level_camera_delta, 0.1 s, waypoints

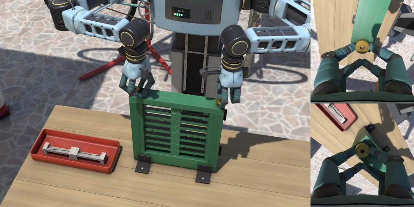R -68 887 973, 0 100 0, 80 0 60, 22, tips 18 -18 130, 19 19 131, -19 5 126, -19 -4 126. L 207 888 932, 0 100 0, -4 0 100, 22, tips 20 19 130, 19 -19 131, -19 -5 126, -19 5 126. Base. Camera 1987, -1 69 72, 100 2 0

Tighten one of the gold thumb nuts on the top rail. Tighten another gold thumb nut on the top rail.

R498500499500519500486t501533482i500454467m500470476r500529477 L500499496500518500486t498468482i500545466m500530476r500470476 B501500500
